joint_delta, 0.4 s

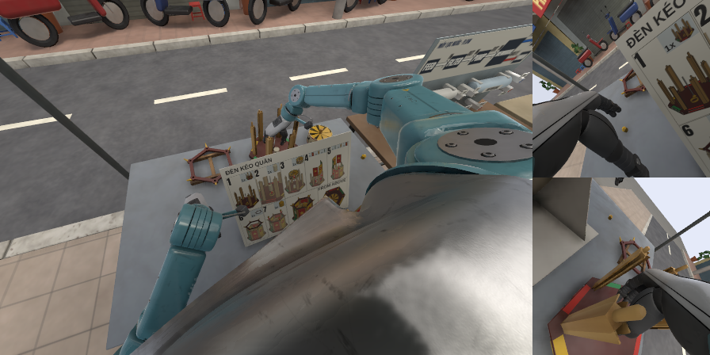R joints 65 58 -85 64 115 -50 -75, 492 -414 92, 0 -15 -99, 45 88 -13, 28, tips 14 24 124, 23 68 126, 5 67 126. L joints 19 -1 -59 117 -20 -105 51, 345 -27 159, 0 0 -100, -100 0 0, 96, tips 15 12 123, 21 -106 124, 4 -106 125. Torso joints 403. Base. Head -38 56. Camera 94 -44 647, 44 -34 -83, -62 -79 0

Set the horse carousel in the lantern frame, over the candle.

R587560492596469440585503t500499500i500502500m500503500 L499501500498500503501500 T501
